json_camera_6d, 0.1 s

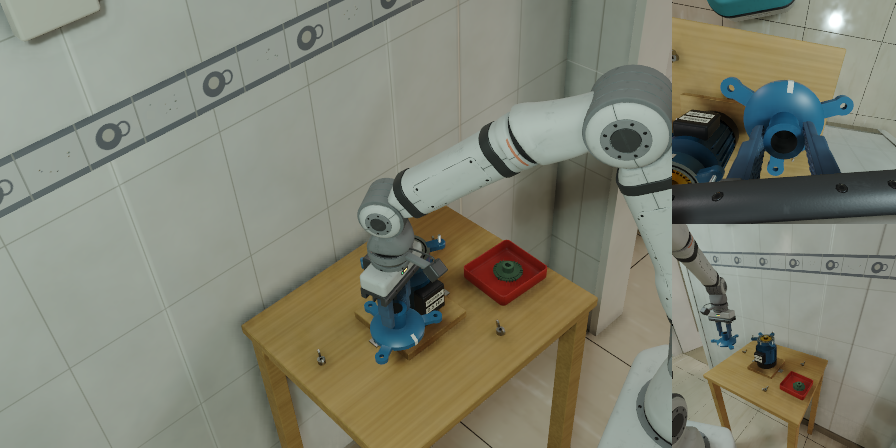R 99 144 1312, 11 75 65, -58 58 -57, 36. Base. Camera 1210, -11 -75 -65
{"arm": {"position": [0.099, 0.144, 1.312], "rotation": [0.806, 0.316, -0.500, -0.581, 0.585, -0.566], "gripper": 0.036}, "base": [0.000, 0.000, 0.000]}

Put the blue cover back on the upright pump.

{"arm": {"position": [0.101, 0.089, 1.324], "rotation": [0.806, 0.318, -0.499, -0.581, 0.585, -0.566], "gripper": 0.001}, "base": [0.000, 0.000, 0.000]}
